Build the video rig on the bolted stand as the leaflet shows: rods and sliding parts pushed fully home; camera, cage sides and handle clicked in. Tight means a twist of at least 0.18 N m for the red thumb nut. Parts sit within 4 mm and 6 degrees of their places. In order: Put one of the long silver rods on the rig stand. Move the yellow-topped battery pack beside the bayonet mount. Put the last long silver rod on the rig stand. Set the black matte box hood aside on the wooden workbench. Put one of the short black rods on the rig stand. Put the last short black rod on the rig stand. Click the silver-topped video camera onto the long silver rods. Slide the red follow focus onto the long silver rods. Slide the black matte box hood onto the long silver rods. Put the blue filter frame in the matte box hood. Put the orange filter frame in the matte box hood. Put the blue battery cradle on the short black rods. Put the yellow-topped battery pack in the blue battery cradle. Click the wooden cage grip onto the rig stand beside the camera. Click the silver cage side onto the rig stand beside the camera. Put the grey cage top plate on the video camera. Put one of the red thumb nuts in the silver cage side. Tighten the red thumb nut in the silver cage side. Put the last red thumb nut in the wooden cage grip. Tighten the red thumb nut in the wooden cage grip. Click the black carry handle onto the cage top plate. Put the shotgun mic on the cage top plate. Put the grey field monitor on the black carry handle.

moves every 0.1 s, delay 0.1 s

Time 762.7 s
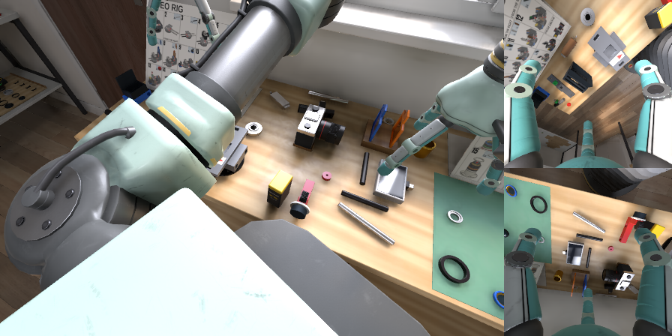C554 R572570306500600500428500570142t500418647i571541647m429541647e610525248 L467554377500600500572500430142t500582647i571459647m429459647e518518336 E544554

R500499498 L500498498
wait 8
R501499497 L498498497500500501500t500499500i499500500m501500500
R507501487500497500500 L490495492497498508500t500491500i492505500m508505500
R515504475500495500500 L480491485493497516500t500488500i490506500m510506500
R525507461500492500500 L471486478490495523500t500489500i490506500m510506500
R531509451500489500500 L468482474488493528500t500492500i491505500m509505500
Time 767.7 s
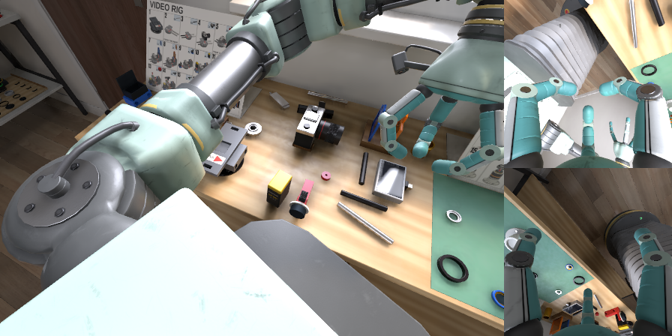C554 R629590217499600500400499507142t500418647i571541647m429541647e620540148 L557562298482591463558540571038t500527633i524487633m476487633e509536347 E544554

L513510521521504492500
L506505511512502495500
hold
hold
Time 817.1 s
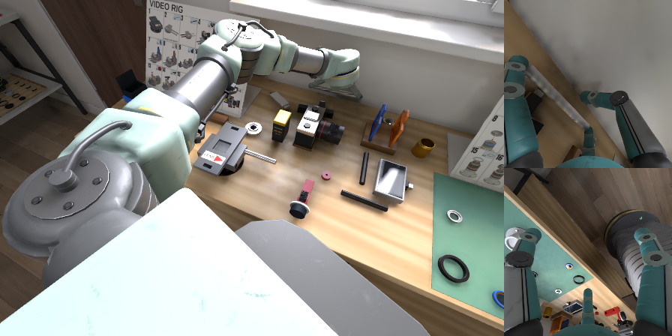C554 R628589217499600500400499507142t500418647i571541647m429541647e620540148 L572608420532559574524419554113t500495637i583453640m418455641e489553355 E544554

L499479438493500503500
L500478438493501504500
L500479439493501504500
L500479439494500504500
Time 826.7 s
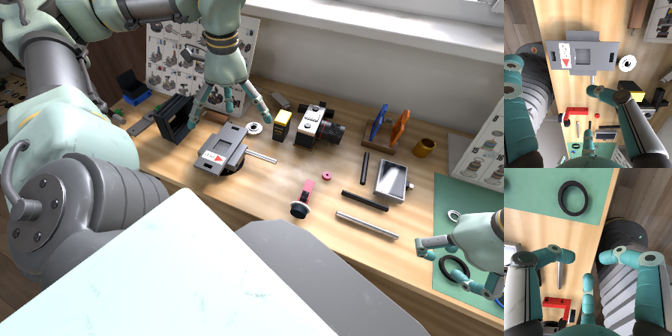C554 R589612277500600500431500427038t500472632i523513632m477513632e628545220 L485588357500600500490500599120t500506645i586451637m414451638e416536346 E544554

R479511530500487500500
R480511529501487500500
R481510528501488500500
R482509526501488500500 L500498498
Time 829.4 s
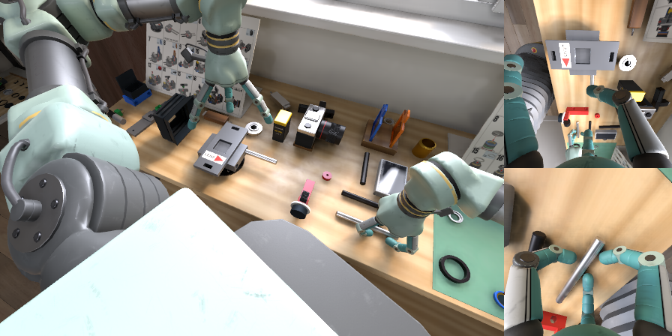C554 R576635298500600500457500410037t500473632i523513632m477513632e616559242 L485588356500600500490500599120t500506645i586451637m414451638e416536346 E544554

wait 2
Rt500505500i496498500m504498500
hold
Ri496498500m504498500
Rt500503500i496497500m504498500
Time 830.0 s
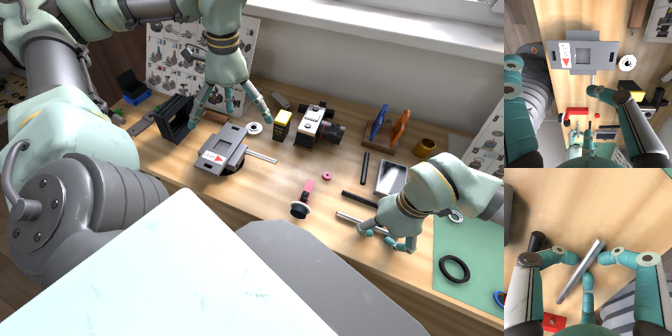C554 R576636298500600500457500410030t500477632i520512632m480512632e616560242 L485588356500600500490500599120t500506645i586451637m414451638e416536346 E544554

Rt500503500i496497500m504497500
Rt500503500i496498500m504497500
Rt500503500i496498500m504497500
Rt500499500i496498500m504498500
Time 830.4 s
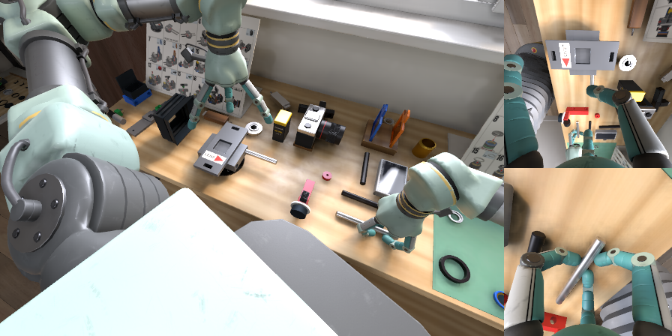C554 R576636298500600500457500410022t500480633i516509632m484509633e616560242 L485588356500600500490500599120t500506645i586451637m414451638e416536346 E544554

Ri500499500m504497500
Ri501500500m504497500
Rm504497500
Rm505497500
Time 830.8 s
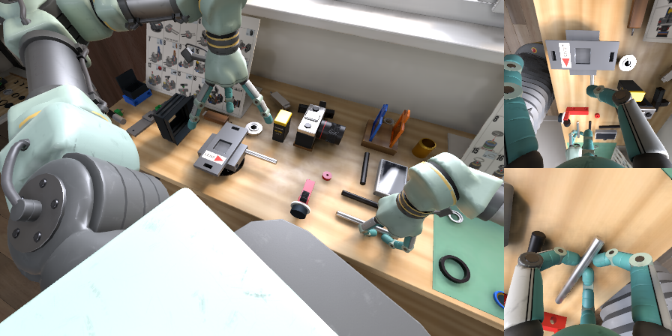C554 R576635298500600500457500410019t500478633i515508633m488507633e616559242 L485588356500600500490500599120t500506645i586451637m414451638e416536346 E544554

Rm505497499
Rm505496499
Rm505496499
Rt500502499i499499499m501498498
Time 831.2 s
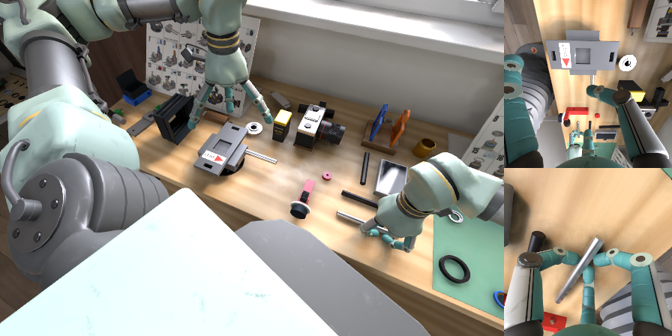C554 R576635298500600500457500410017t500478633i515509633m492506634e616559242 L485588356500600500490500599120t500506645i586451637m414451638e416536346 E544554

Rt500509496i491495494m508494492
Rt500515491i484491487m515490484
Rt500518489i481489484m519487480
Ri485491487m516487483
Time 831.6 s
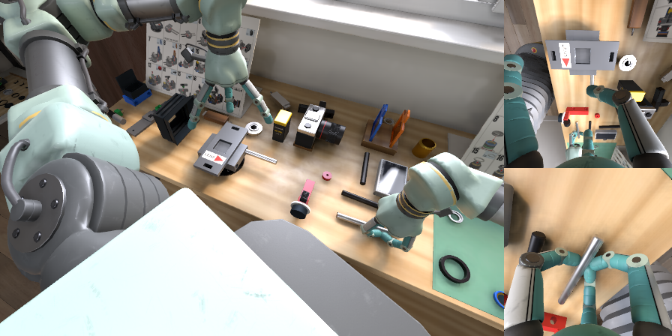C554 R576636298500600500457500410009t500480632i509506629m497506630e616559242 L485588356500600500490500599120t500506645i586451637m414451638e416536346 E544554

Rt500517489i485490487m516486484
hold
hold
hold
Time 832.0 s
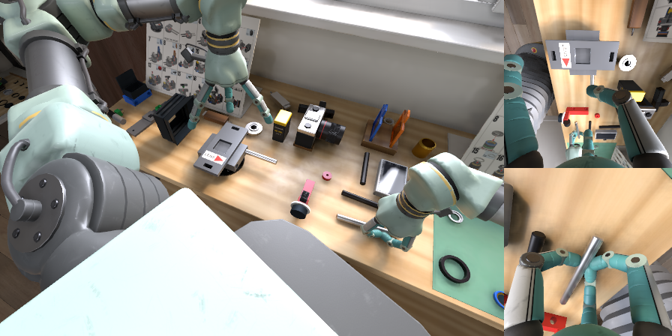C554 R576636298500600500457500410008t500481632i509506630m497506630e616560242 L485588356500600500490500599120t500506645i586451637m414451638e416536346 E544554

R500488498
R500477498
R500468499
R500468499
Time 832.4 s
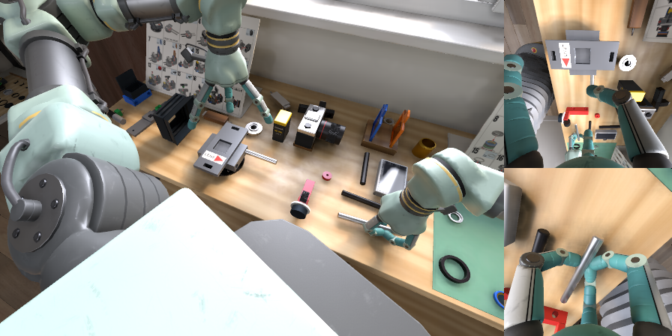C554 R576631298500600500457500410008t500481632i509506630m497506631e617557242 L485588356500600500490500599120t500506645i586451637m414451638e416536346 E544554

R500477499
hold
hold
hold
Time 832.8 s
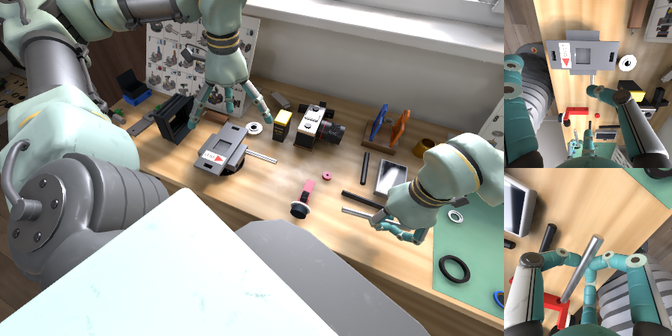C554 R576624298500600500457500410008t500481632i509506630m497506631e617552242 L485588356500600500490500599120t500506645i586451637m414451638e416536346 E544554

hold
R500490499
R500481499
R500471499
R500467498
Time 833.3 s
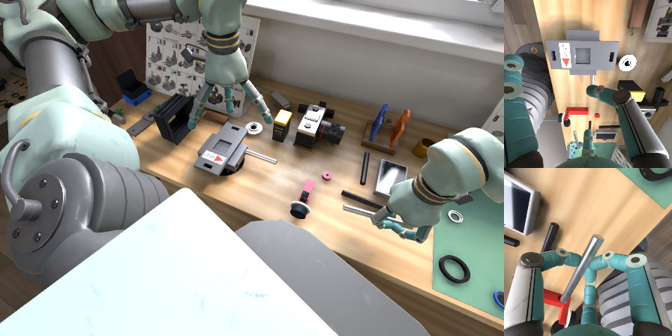C554 R576621298500600500457500410008t500481632i509506630m497506631e618550242 L485588356500600500490500599120t500506645i586451637m414451638e416536346 E544554

R500467498
R499472499
R500482499
Rm515485483
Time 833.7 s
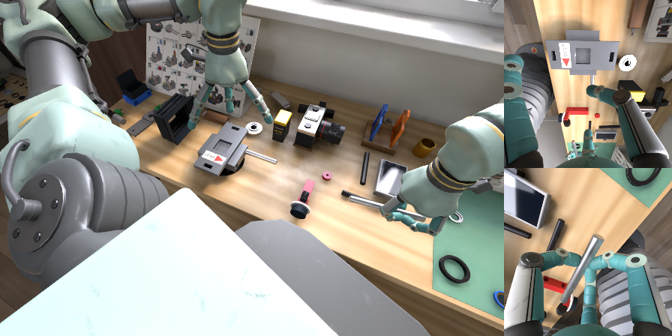C554 R576610298500600500457500410008t500481632i509506630m497506631e618543242 L485588356500600500490500599120t500506645i586451637m414451638e416536346 E544554

R500496499
hold
hold
hold
R500499498 B499505503
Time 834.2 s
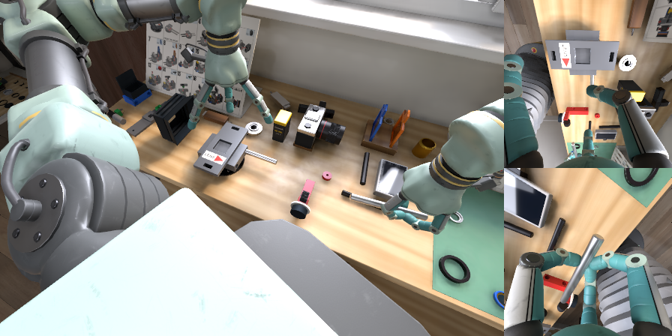C554 R576609298500600500457500410008t500481632i509506630m497506631e618542242 L485588356500600500490500599120t500506645i586451637m414451638e416536346 E544554

B498514509
B497525517
B496535523
L495501502 B494544528
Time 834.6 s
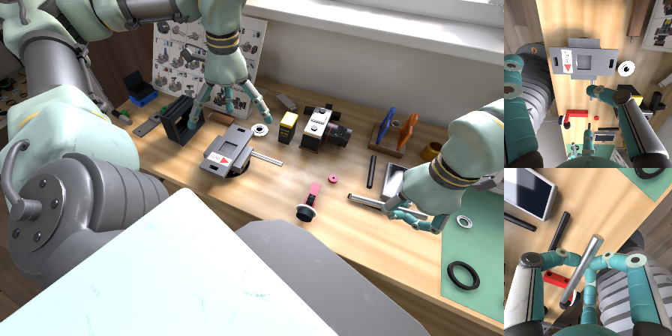C554 R576609299500600501457500410008t500481632i509506630m497506631e616542243 L485587357499600501490499599120t500506645i586451637m414451638e414536347 E544554

B493551533
B492556537
B491559539
B491561540
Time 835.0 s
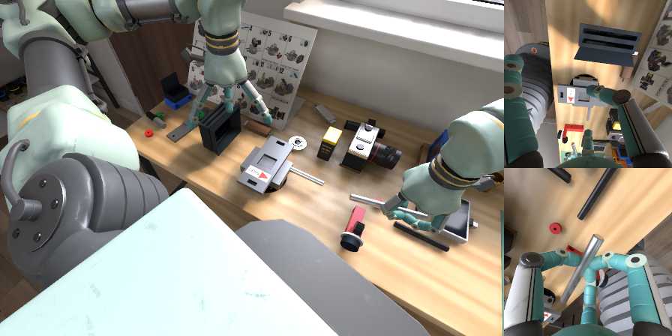C554 R576609298500600500457500410008t500481632i509506630m497506631e617542242 L485588356500600500490500599120t500506645i586451637m414451638e415536346 E544554

B491561540
Rm514484483 B491559539
B492555536
B493549532
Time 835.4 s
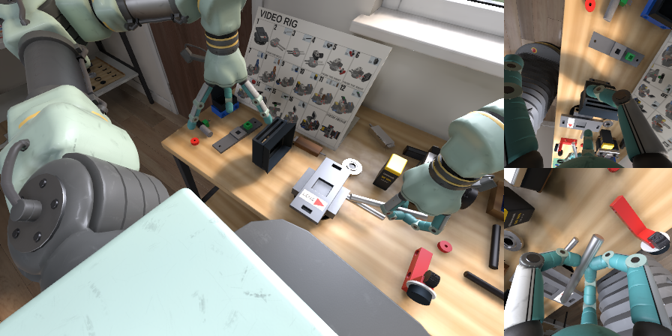C554 R576609298500600500457500410008t500481632i509506630m497506631e618542241 L485588356500600500490500599120t500506645i586451637m414451638e416536345 E544554

B494542527
B496533522
B497523516
B498513509
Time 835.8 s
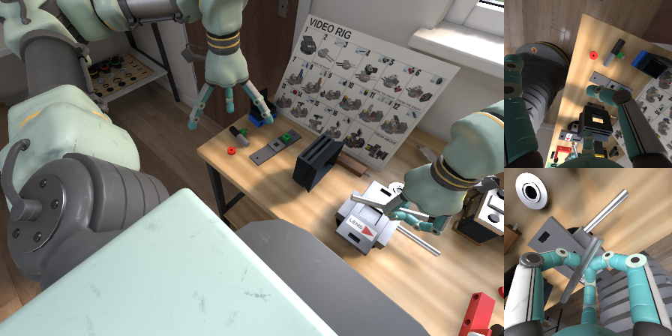C554 R577609297500600500457500410008t500481632i509506630m497506631e619542240 L486588356500600500490500599120t500506645i586451637m414451638e418536345 E544554

R502499498501500501500
hold
hold
hold
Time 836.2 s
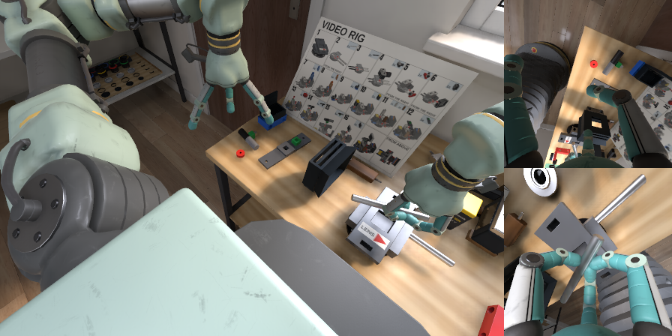C554 R577609298500600500457500410008t500481632i509506630m497506631e619542241 L486588356500600500490500599120t500506645i586451637m414451638e417536346 E544554

hold
hold
hold
hold
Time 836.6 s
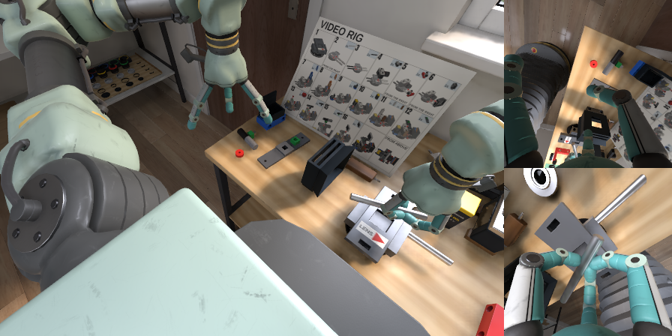C554 R576609298500600501457500410008t500481632i509506630m497506631e618542241 L485588356500600500490500599120t500506645i586451637m414451638e416536346 E544554

hold
R500499498
hold
hold
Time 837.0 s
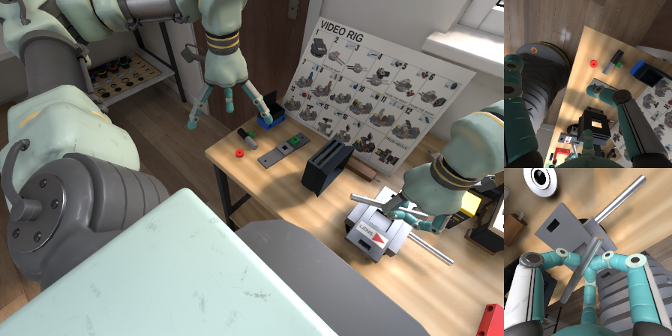C554 R576609298500600501457500410008t500481632i509506630m497506631e618542241 L485588356500600500490500599120t500506645i586451637m414451638e416536346 E544554

E493499
E472497
E440494
Rm513483484 E406491
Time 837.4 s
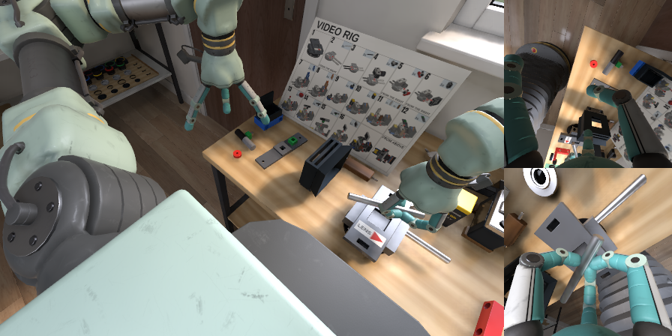C554 R574609300500600501460500408008t500481632i509506630m497506631e618542245 L481588356500600500487500599120t500506645i586451637m414451638e413536343 E542554

E382488
E374487
E383488
Ri486490486m512483484 E409491
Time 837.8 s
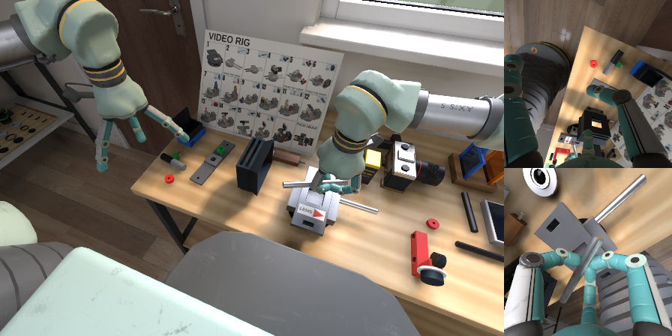C551 R536610325499600500502500400008t500481632i509506630m497506631e599543293 L429589335500600500446500584120t500506645i586451637m414451638e372537295 E517551

Rm512483483 E445495
hold
hold
hold
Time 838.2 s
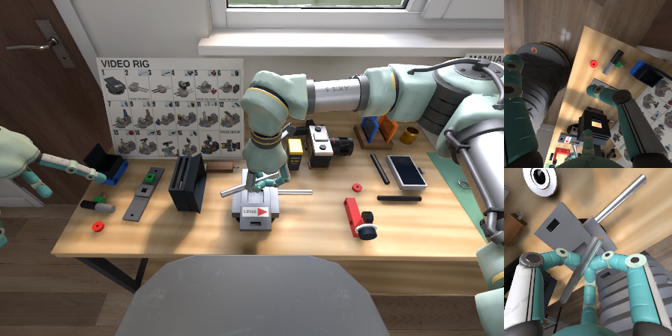C550 R505611331499600500533500405008t500481632i509506630m497506631e574544320 L399590308500600500423500564120t500506645i586451637m414451638e357538252 E500549

Ri487490486
Rm511483484
hold
R504499499500501500500
R515501496500503500500
R529503493500506500500i486491486m512483484
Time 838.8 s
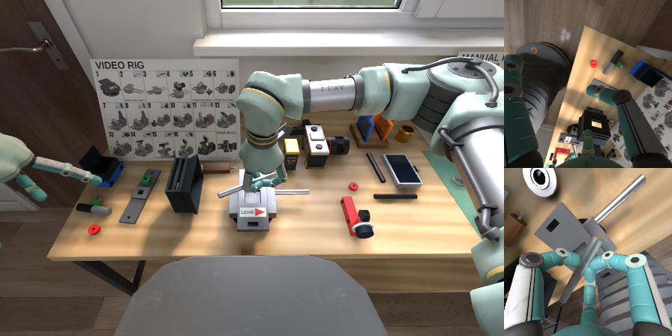C550 R504611331499600500533500406008t500481632i509506630m497506631e573544320 L398590307500600500422500563120t500506645i586451637m414451638e357538251 E499549

R545507489500510501500
R555510486500513501500
R561514485500514501500
R562517484500515501500i485490486
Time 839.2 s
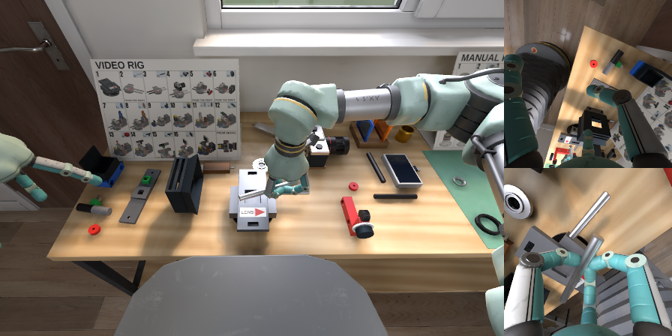C550 R519614327498600500521501402008t500481632i509506630m497506631e587546316 L398590307500600500422500563120t500506645i586451637m414451638e357538251 E499549

R561518485499515500500m513482484
R558521485499515500500
R547528488499514500500
R532533491500513500500
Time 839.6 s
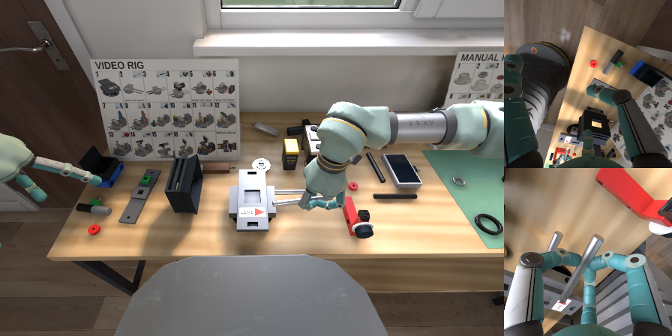C550 R540621323498600500503500400008t500481632i509506630m497505631e606551306 L398590307500600500422500563120t500506645i586451637m414451638e356538251 E499549

R509527494500509500500
R491516497
R487505499500502500500
hold
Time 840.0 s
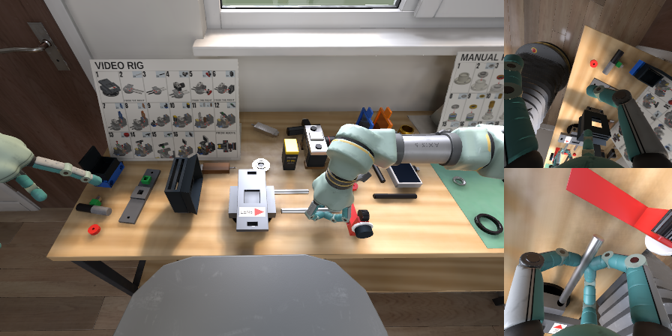C550 R543630321498600500493500400008t500481632i508506630m497505631e611557301 L398590307500600500422500563120t500506645i586451637m414451638e356538251 E499549

R498499499
hold
hold
hold
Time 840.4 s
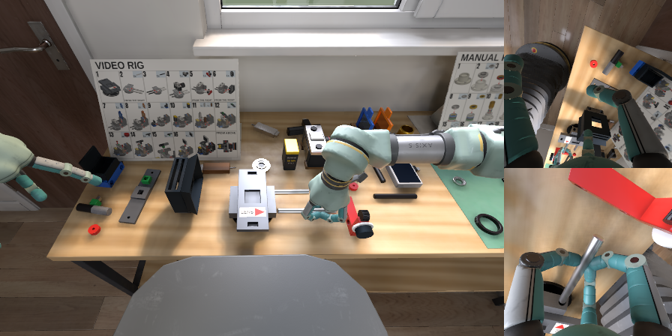C550 R542630321498600500492500400008t500481632i508506630m497505631e610558303 L398590307500600500422500563120t500506645i586451637m414451638e356538251 E499549

hold
R498499499500499501500
R496499499
R494499499500499502500
R494498499
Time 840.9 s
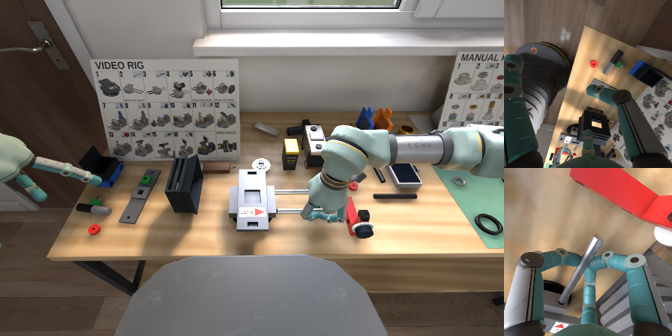C550 R541630321497600500493500400008t500481632i508506630m497505631e609558303 L398590307500600500422500563120t500506645i586451637m414451638e356538251 E499549

R496498499
hold
hold
hold
R491499499
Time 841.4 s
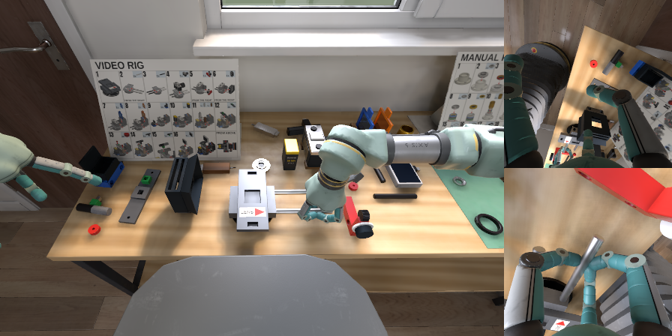C550 R539630321496600500494499400008t500481632i508506630m497505631e609559303 L398590307500600500422500563120t500506645i586451637m414451638e357538251 E499549

R481499499
R473499499
R472498499
R477498498
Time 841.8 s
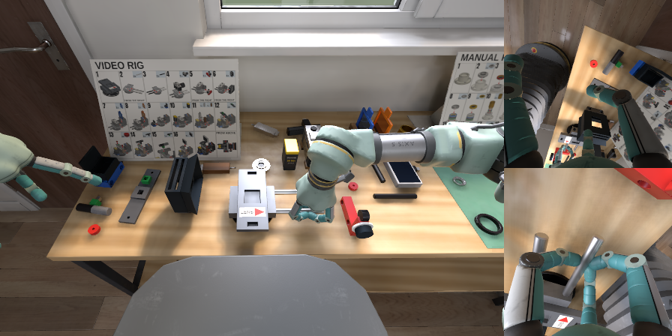C550 R533630321496600500494499400008t500481632i509506630m497505631e604559307 L398590307500600500422500563120t500506645i586451637m414451638e356538251 E499549

R484498498
R489499498
R491499499
R494499499
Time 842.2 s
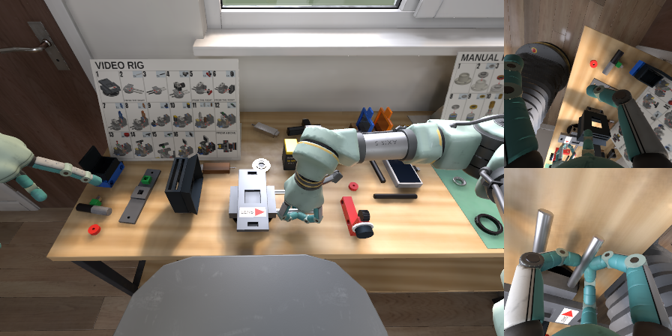C550 R527630320496600500493499400008t500481632i509506630m497505631e598560310 L398590307500600500422500563120t500506645i586451637m414451638e357538251 E499549

R495498499501499500500
hold
hold
hold
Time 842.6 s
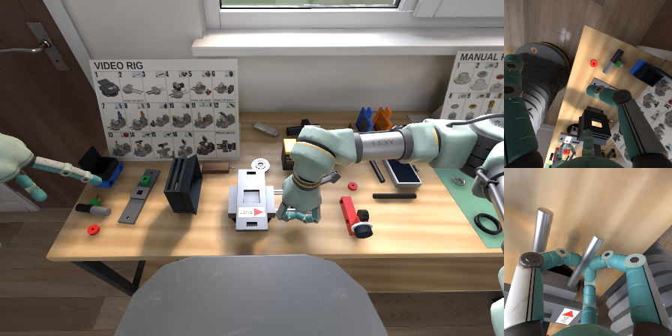C550 R526630320497600500493500400008t500481632i509505630m498505631e596561311 L398590307500600500422500563120t500506645i586451637m414451638e356538251 E499549

R499498499t500509494i491495493m508492492
R501499499t500501500i499500500m501500500
Rt500499500i501501500m499501500
R501499499t500498500i502501500m497501500
Rt500497499i503501499m496501499
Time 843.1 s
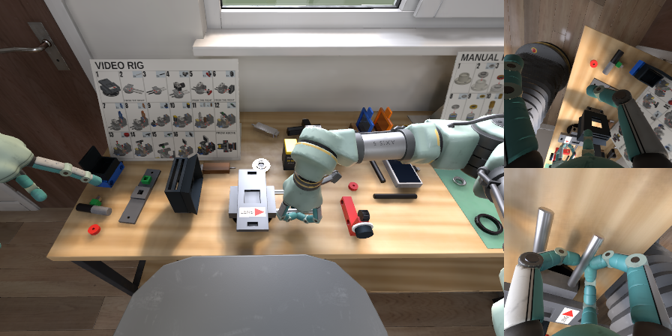C550 R526630320496600500494500400010t500479633i510506631m497506632e597560310 L398590307500600500422500563120t500506645i586451637m414451638e356538251 E499549

Rt500493499i508504500m488505500
Rt500490500i510506501m480508500
Rt500495500i509505502m484506501
Rt500501500m491503501
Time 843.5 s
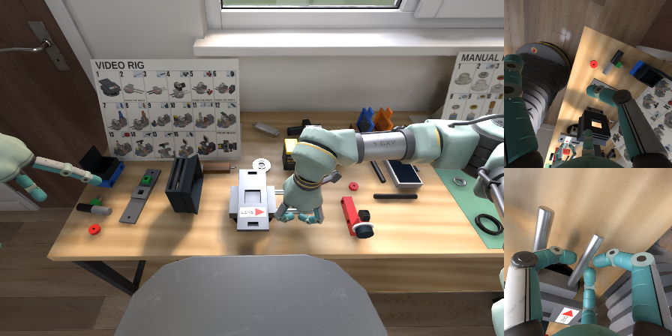C550 R526630320496600500494500400027t500472632i517509631m486510631e597560310 L398590307500600500422500563120t500506645i586451637m414451638e357538251 E499549

R501498499t500504500i503502501
R501492499
R501485499t500502500
R501476499
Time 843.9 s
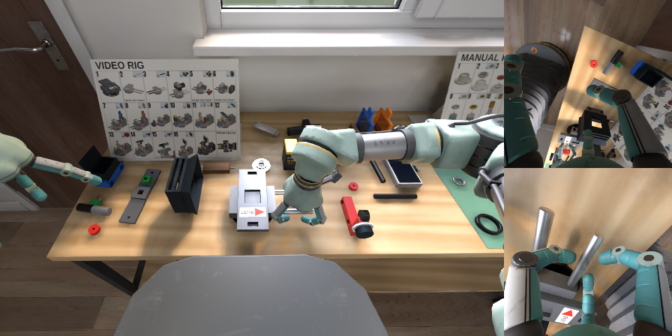C550 R527630320496600500494500400036t500473633i522513632m478513632e598560310 L398590307500600500422500563120t500506645i586451637m414451638e357538251 E499549

R500470499
R500469499
R501472499
R501482499
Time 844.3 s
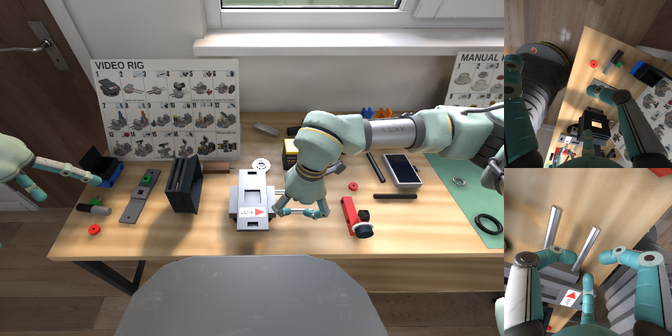C550 R526621320496600501494500400036t500474633i522513632m478513632e598554311 L398590307500600500422500563120t500506645i586451637m414451638e357538251 E499549

hold
hold
hold
hold
R496497500500504500500t500493502i508504504m492504504
